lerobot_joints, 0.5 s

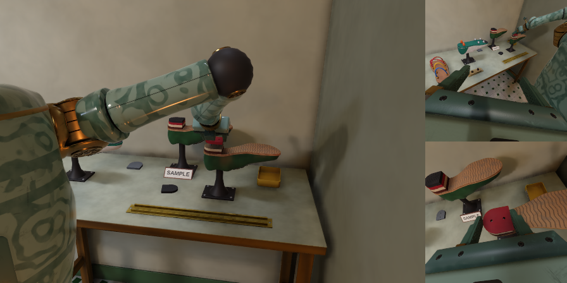R joints 66 134 -86 117 59 -28 -107, 257 -708 220, 52 -53 -67, -71 -70 -1, 60. L joints 57 55 -30 128 -83 67 -51, 405 95 346, 6 -94 -33, -100 -4 -7, 110. Torso joints 283. Base. Camera -555 -99 576, 75 -56 -34, -59 -81 2
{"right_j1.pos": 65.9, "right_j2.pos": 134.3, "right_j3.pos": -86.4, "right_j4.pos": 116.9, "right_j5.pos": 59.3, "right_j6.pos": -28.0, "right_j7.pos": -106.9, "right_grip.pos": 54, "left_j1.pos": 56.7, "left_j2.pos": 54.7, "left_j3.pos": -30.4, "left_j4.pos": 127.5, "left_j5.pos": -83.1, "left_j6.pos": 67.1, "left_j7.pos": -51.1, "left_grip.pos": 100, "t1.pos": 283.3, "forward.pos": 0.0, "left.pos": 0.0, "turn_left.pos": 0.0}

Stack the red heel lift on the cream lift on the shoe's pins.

{"right_j1.pos": 67.4, "right_j2.pos": 133.4, "right_j3.pos": -87.8, "right_j4.pos": 116.7, "right_j5.pos": 57.3, "right_j6.pos": -28.7, "right_j7.pos": -105.5, "right_grip.pos": 46, "left_j1.pos": 56.7, "left_j2.pos": 54.7, "left_j3.pos": -30.4, "left_j4.pos": 127.5, "left_j5.pos": -83.1, "left_j6.pos": 67.1, "left_j7.pos": -51.1, "left_grip.pos": 100, "t1.pos": 283.3, "forward.pos": 0.0, "left.pos": 0.0, "turn_left.pos": 0.0}
